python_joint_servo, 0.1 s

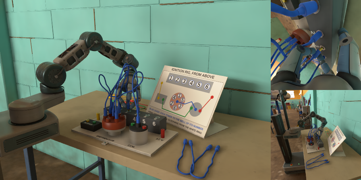R joints -16 26 50 81 76 59 -30, 481 -204 100, -54 -41 -73, 69 -72 -11, 9, tips 0 -13 156, 98 0 155, 0 15 156, -98 0 156. Torso joints 575. Base. Camera -415 -1077 529, 71 65 -27, 67 -74 -2
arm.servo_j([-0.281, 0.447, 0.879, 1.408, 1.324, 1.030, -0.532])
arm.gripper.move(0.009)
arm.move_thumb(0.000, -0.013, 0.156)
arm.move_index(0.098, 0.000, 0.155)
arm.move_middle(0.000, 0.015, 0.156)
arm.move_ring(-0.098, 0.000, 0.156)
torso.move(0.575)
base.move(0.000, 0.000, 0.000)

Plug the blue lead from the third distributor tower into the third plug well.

arm.servo_j([-0.259, 0.411, 0.896, 1.411, 1.320, 1.029, -0.492])
arm.gripper.move(0.000)
arm.move_thumb(0.000, 0.003, 0.146)
arm.move_index(0.097, 0.000, 0.156)
arm.move_middle(0.000, -0.012, 0.139)
arm.move_ring(-0.097, 0.000, 0.156)
torso.move(0.576)
